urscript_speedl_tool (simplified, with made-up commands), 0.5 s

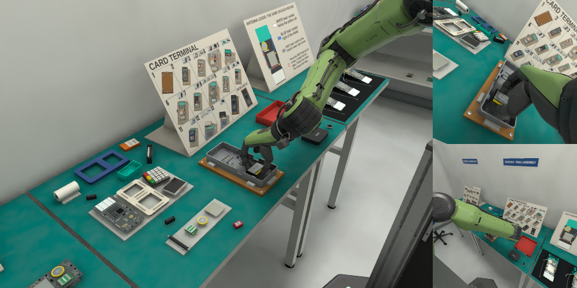R 110 586 734, 0 100 1, -78 0 63, 29, tips 16 23 124, 24 66 125, 6 66 126, -10 43 56. Base. Camera 1443, 0 57 82, 100 0 0

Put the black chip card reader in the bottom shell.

speedl(in_tool([0.001, 0.001, 0.010, 0.00, 0.00, 0.00]), a=5)
rq_move(218)
set_thumb([0.000, 0.000, 0.000])
set_index([0.000, 0.000, 0.000])
set_middle([0.000, 0.000, 0.000])
set_ring([0.000, 0.000, 0.000])
set_base([0.000, 0.000, 0.000])
